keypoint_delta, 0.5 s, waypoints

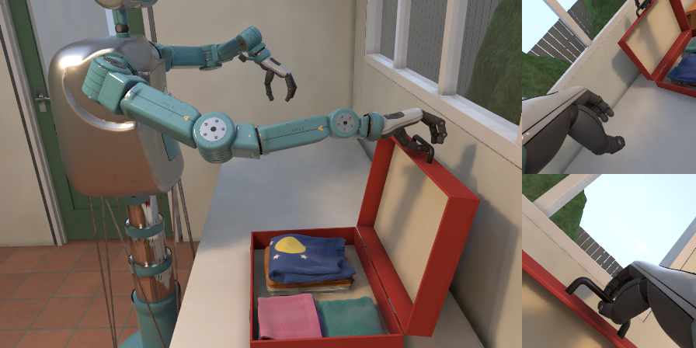R 377 334 948, 70 71 2, 71 -71 2, 13, tips 17 35 121, 20 59 122, 4 67 123. L 50 326 1489, 0 100 0, -97 0 25, 41, tips 15 -19 124, 21 -75 125, 4 -75 125. Base. Camera 749, -2 38 92, 100 5 0

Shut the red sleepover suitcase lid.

R496500501510490500492507500t501510497i500499500m500500500 L500500500504500499495500502t500500500i500500500m500500500 B500500500
